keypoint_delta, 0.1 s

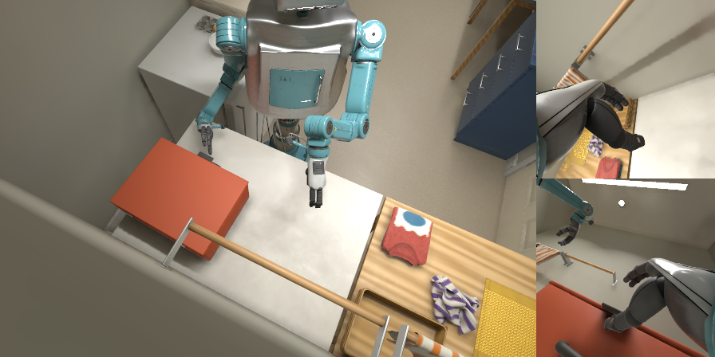R -235 1105 641, 16 13 -98, 4 -99 -12, 78, tips 15 0 124, 21 94 126, 4 94 125. L 154 901 355, 1 98 -17, -8 17 98, 65, tips 15 -7 124, 21 -87 125, 4 -87 125. Base. Camera 1278, 1 91 41, 100 -2 0

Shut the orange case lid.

R500488513500504501500495501t500499500i500500500m500501500 L500500500t500500500i500500500m500499500 B500500500
